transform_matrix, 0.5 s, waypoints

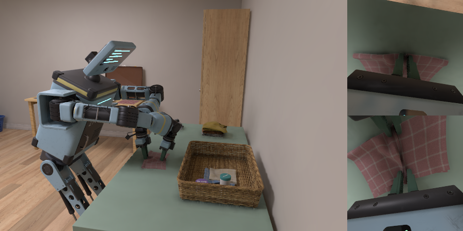R 500 0 16, -27 1 -96, 8 100 -1, 11. L 399 5 15, 18 -3 -98, 8 100 -1, 11. Base. Camera 810 -1305 622, -18 95 -25, 98 19 1
right matrix: -0.960 0.076 -0.270 0.500 0.075 0.997 0.013 0.000 0.270 -0.008 -0.963 0.016; gripper: 0.011
left matrix: -0.980 0.080 0.184 0.399 0.077 0.997 -0.025 0.005 -0.185 -0.010 -0.983 0.015; gripper: 0.011
base: 0.000 0.000 0.000

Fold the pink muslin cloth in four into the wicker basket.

right matrix: -0.958 0.076 -0.278 0.499 0.076 0.997 0.011 -0.001 0.278 -0.010 -0.961 0.012; gripper: 0.007
left matrix: -0.978 0.087 0.189 0.399 0.084 0.996 -0.021 0.005 -0.190 -0.004 -0.982 0.011; gripper: 0.008
base: 0.001 0.000 0.000
